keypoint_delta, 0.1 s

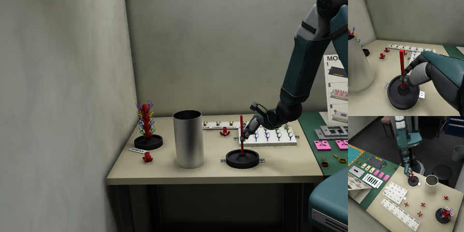R 196 559 1283, -64 75 15, 22 -1 98, 0, tips 14 40 123, 16 57 125, 7 45 63. Base. Camera 653, -3 34 94, 100 8 0

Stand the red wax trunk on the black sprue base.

R500500501500500501500500501t500498500i500502500m500500501 B500500500
